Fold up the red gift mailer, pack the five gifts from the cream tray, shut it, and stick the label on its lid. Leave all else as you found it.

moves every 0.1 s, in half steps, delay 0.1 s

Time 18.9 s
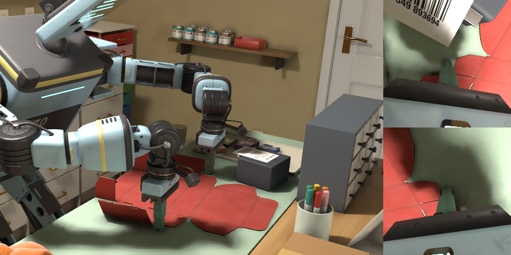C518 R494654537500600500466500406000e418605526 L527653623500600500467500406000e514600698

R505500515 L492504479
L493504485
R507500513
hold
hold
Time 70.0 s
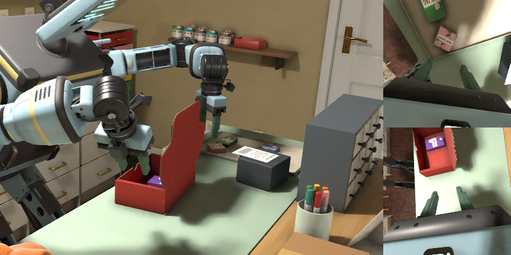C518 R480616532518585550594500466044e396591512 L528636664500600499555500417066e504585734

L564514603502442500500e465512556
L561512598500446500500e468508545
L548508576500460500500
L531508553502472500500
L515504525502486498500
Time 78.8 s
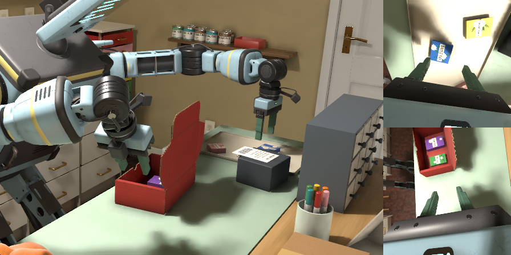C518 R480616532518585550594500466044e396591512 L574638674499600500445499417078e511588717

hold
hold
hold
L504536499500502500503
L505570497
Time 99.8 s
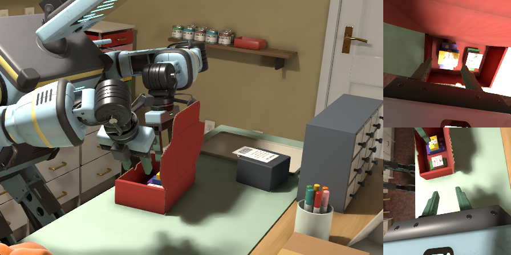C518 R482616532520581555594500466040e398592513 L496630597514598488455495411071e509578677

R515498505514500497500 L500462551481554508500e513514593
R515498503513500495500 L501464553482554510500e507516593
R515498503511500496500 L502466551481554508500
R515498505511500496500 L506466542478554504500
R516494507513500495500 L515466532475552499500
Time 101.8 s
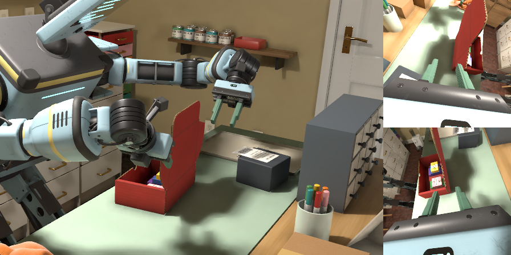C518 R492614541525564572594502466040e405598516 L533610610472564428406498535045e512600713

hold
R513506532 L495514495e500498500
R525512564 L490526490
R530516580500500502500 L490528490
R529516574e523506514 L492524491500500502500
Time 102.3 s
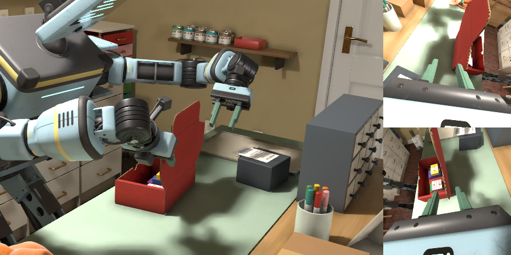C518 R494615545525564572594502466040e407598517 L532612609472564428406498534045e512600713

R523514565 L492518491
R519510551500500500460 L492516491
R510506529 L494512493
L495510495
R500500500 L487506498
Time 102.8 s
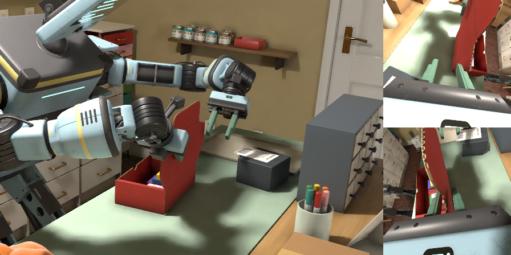C518 R500619563524564572594503466017e412600520 L530618607472564428406497534045e512603712

L476500503
L468498504
L462498504
L457498499
L455498489e499492506
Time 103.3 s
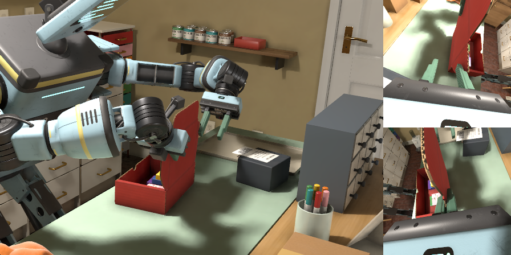C518 R500619563523564573594503467002e412600521 L523619607472564428406498534044e511603715

L456498476
L463498467
L468500464
L474500462500500500490
L484500462
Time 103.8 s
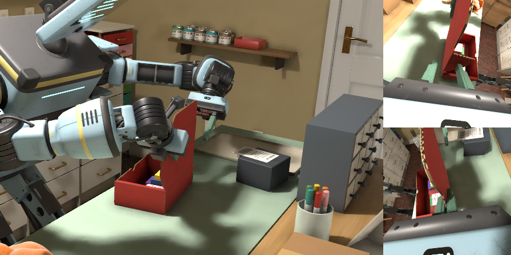C518 R500619563523565573594503467002e412600521 L514619601472564429406498534045e512603713

L497500466500500500479
L503500477
L506500489
L505500495
hold
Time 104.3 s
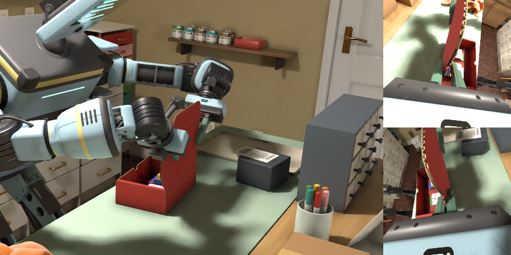C518 R500619563525564572594503465002e412600520 L512618594472564429406497534020e513602706

hold
L500500500500500500480
hold
hold
hold
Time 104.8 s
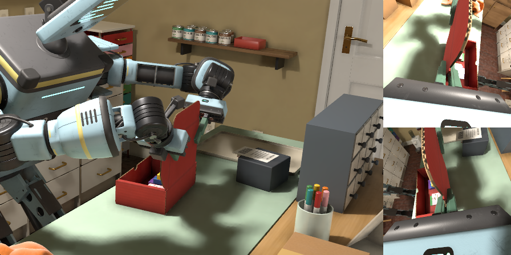C518 R500619563524564572594503466002e412600520 L513618594472564429406498535007e513602706

hold
hold
R500500500500502498538
hold
hold
hold
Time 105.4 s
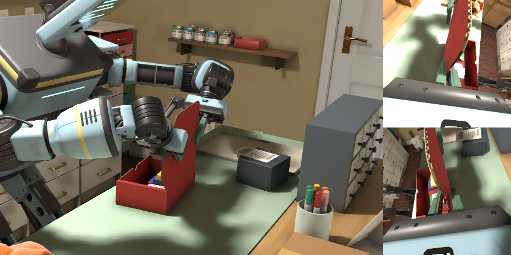C518 R500619563525564572594502466028e412600520 L513618594472564429406497535006e513603706

hold
hold
R494498479500500502505
R482492440
R474488411e481488486
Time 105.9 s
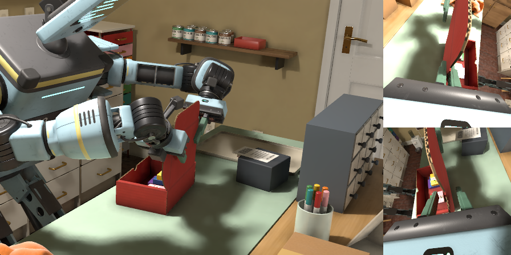C518 R499619560525565572594503465045e411600520 L513618594472564429406497535006e513603706

R471486406500498500500e479484488
R488490419e502484502
R520498437e533482524
R541506461
R546514503
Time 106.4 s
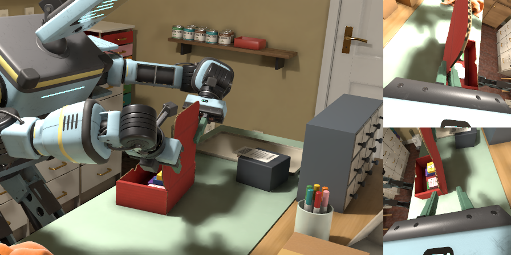C518 R498617538524564573594503466045e411596520 L513618594472564429406498534006e513603706

R538518535
R516514538 L500500500
R500512539
R480504524
R468498525
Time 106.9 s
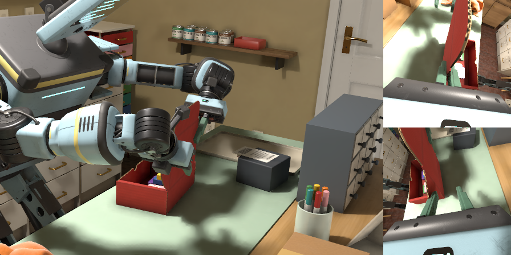C518 R503619544524565572594503466045e417597524 L513618595471564429407497535006e513603706

R471498537
R479498545e470506482
R487500548
R494500548502500500500
R501500547
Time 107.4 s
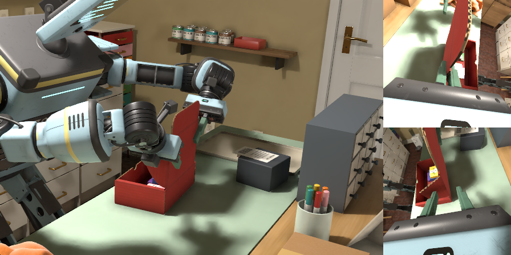C518 R497619553524565572594503466045e408600518 L512618595471565429407497536006e513603706

R507500544502500500489
R514500538
R520500527500500500478
R517500513
R511500506
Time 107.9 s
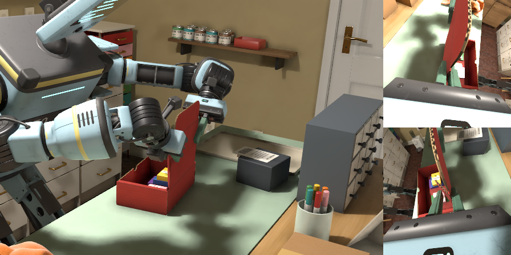C518 R499619562524564573594503466021e410601520 L513618594472565429406498535006e513602706

R506500501
hold
hold
R500500500500500500481
hold
hold
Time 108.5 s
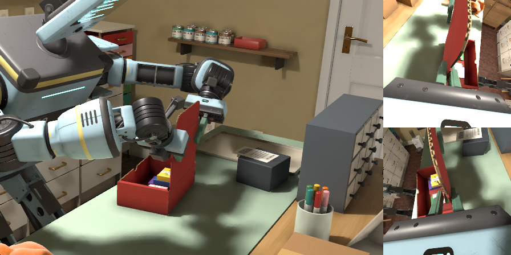C518 R500619563524564573594503466017e412601521 L513618594472565429406497534006e513602706

R502500502
hold
hold
hold
hold
R502500500500504498515
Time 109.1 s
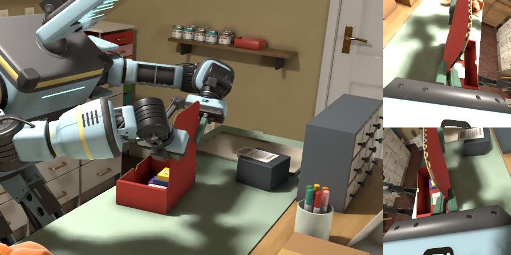C518 R500619563522564573595503468006e413600521 L513618594472565429406498535006e513603706

R498500500500504498503
R493500497500504500509
R486500493
R480500484500502500520e476496484
R478500474
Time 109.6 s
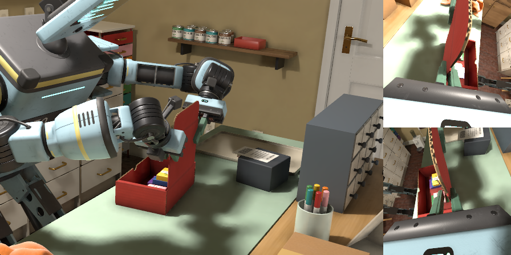C518 R498619562524564573594503467024e411601520 L512618594472564429406498535006e513603706

R479498466500500500509
R481500457500500500500
R488492453498500498500
R497456456487500497500
R507422466474502495500e511434506
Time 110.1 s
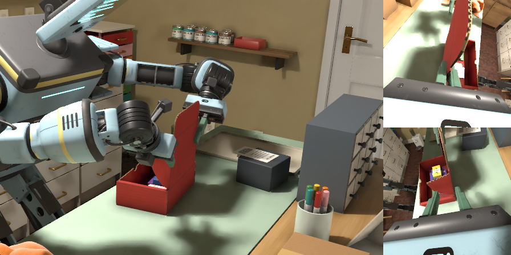C518 R494618551525565572594501466039e405600516 L513619594472564429406497535006e513603706

R523422481466502495500e524426518
R535440491465502497500e541432530
R544454497464504501500e547434541 Le500500500
R547458499462506502500
R545462499462504502500
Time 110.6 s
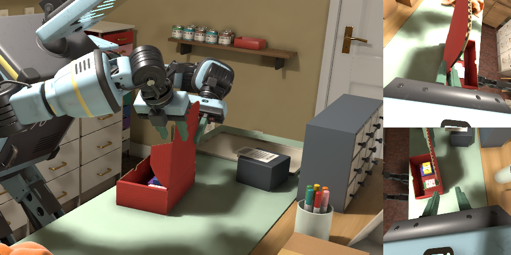C518 R501601547527582551594490466039e413583523 L513619594472564429406497535006e513602706

R540462498465504501500
R524478499480504500500
hold
hold
hold
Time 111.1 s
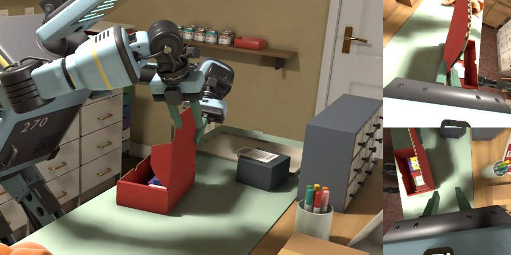C518 R509594547528591530593483466039e422572533 L513618594472564429406498534006e513602706

R511500524500498500500
R520502547500496500500
R524504556500496500500
R524502558
R528500576500498500500e526490538
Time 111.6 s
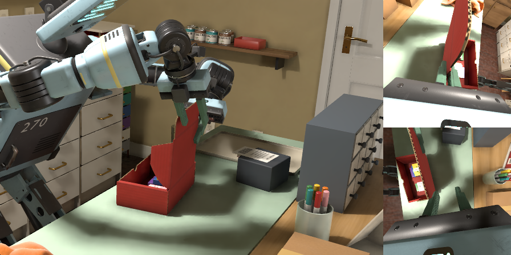C518 R512595556527591530593483468039e425572536 L513619594472564429406498534006e513602706

R529500592e527488543
R507500576
R482500551
R467504527503500505500
R463512518505500513500
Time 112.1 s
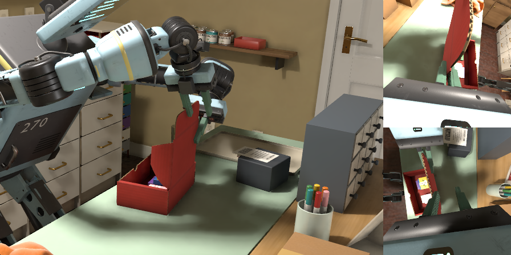C518 R514595574527591530594483469039e429571542 L513619594472564429406498535006e513603706

R464524515508500521500
R468534513510500527503
R474544511510498527503
R479544508507500523500
R485540507506500517500
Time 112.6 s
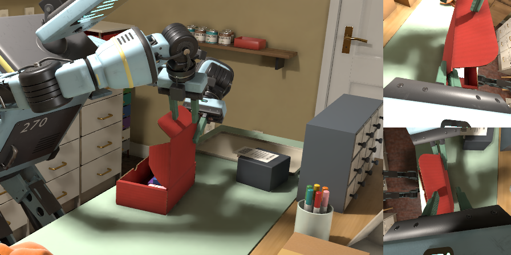C518 R505601577509593537595504469041e429574541 L512619594472565429407498536006e513603706

R491530504502500510500 L504500499498496502514
R495518503 L502498502498492502503
R498510502500500502500 L501498506500490502509
L497498515500494500500
L497500523500496500514
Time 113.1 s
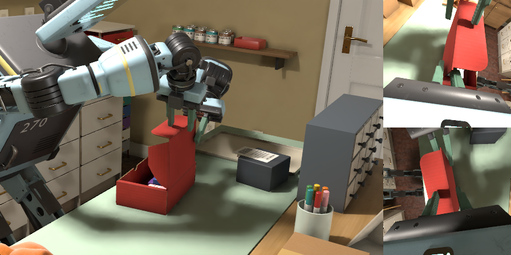C518 R503605578502592538594511469041e430577541 L512618595474565428405498532016e513602707

L499500533
R502506500 L504500538500500500509e493496536
L513500542e492498538
L515502544e491496537
L495510538511502496500
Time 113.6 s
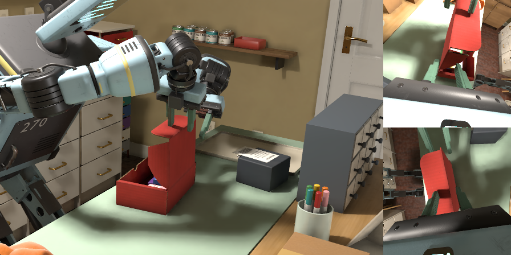C518 R503605578502592539594511469041e430577541 L512618604475565428405498531039e511602716

L471516528525502491500
L458522523530500488500
L458524523530500488500
L454532515528500488500
L452544504527500490500
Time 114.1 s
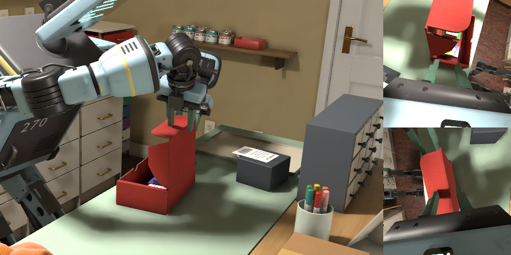C518 R503605578502592539594511469041e430577541 L504623613481581444405500531039e511597718

L456558493521500494500
L466564484513500495500e506508470
L479556488
L493540493
L500524498
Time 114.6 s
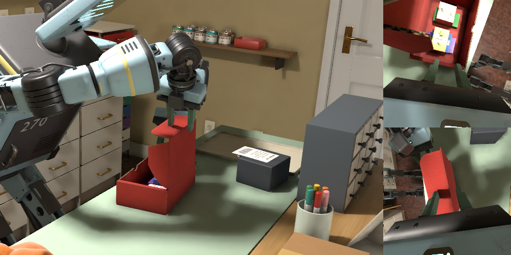C518 R503605578502592539594511469041e430577541 L495637610486588455405500531039e512598711

L500524500
hold
hold
R487514505498502488500
R467522511494502479495e450508437
R456532515494502479500
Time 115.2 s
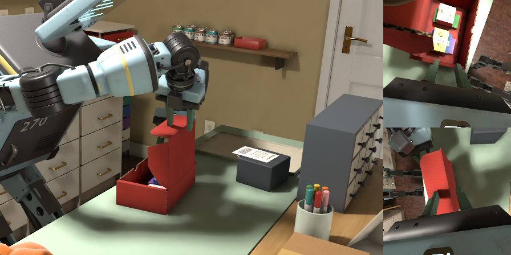C518 R502605579505593538595508468041e428577538 L495637610485587454405500531039e512599711

R454540515495500485500
R456548515494500483500
R462552512492500479504
R469554510491500477500
R477554509491500475500
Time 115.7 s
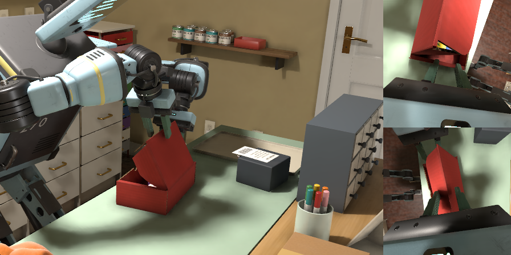C518 R489614583522592532594489467041e415582524 L495637610485587454405500531039e512599711

R482554504491500475500e464520473
R486554501491498475503e469516480
R492548500491498477500
R498540498492500479500
R498538498495500485500
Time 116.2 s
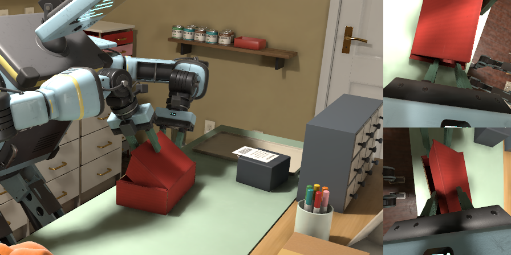C518 R483626585542587525589466470045e406587517 L495637610485587454405500531039e512598711

R498534498496500493500
R492528500502500508500
R486520503507502523517
R486510503510500529500
R488502502510500529500
